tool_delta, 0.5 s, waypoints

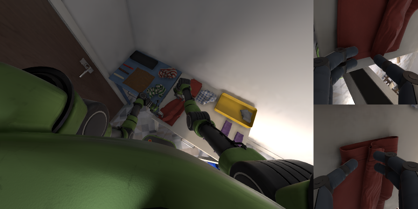R 229 900 445, 34 91 -23, 76 -41 -50, 26, tips 0 -22 145, 12 21 147, -12 21 147. L 28 901 277, 44 85 -29, 71 -53 -46, 26, tips 0 22 146, 12 -21 146, -12 -22 147. Base. Camera 1710, 0 92 39, 100 0 0

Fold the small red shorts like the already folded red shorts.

R500449467524501500500t500500500i500500501m500501500 L501449462524500500499t500500500i500500500m500500500 B500500500
